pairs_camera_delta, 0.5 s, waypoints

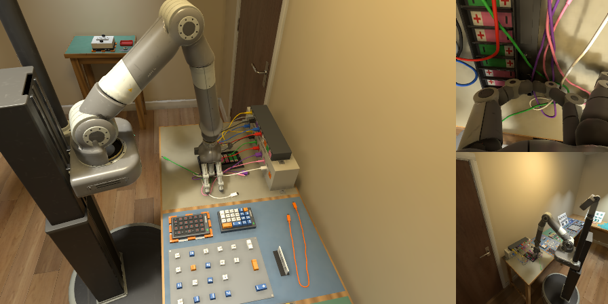R -89 82 1230, -8 68 72, 25 72 -65, 0, tips 0 -10 160, 30 125 157, 0 8 163, -30 125 157. Base. Camera 1716, 7 -73 -68

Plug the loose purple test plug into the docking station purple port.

position x=-1 y=-20 z=-21 rotation rx=-3.1 ry=-0.7 rz=-2.0 thumb thumb_x=+0 thumb_y=+21 thumb_z=-18 index index_x=+0 index_y=-12 index_z=+10 middle middle_x=+0 middle_y=-36 middle_z=-31 ring ring_x=+0 ring_y=-13 ring_z=+10 | base forward=+0 left=+0 turn_left=+0.0
